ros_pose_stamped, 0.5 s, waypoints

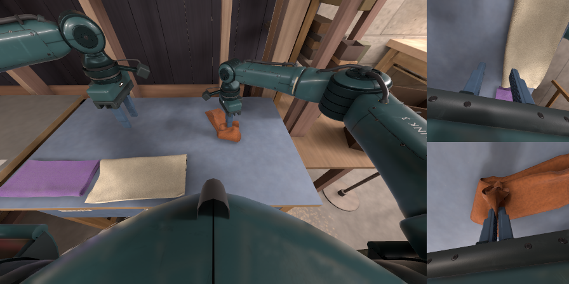R 549 -65 838, -7 -5 -100, 96 28 -8, 5. L 437 252 962, -1 1 -100, -100 0 1, 42. Base. Head 0 50. Camera 106 0 1244, 64 0 -77, 0 -100 0
right_pose: {position: {x: 0.5489, y: -0.0647, z: 0.8384}, orientation: {x: -0.599, y: -0.800, z: 0.040, w: 0.014}}
right_gripper: {position: 0.0048}
left_pose: {position: {x: 0.4371, y: 0.2515, z: 0.9617}, orientation: {x: -0.706, y: 0.709, z: 0.009, w: 0.000}}
left_gripper: {position: 0.0424}
base: {forward: 0.0000, left: 0.0000, turn_left: 0.000}
head: {pan: 0.000, tilt: 0.873}

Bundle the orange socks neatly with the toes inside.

right_pose: {position: {x: 0.5640, y: -0.0697, z: 0.8254}, orientation: {x: -0.559, y: -0.828, z: 0.042, w: 0.021}}
right_gripper: {position: 0.0399}
left_pose: {position: {x: 0.4371, y: 0.2515, z: 0.9616}, orientation: {x: -0.706, y: 0.708, z: 0.010, w: 0.001}}
base: {forward: -0.0001, left: -0.0001, turn_left: 0.000}
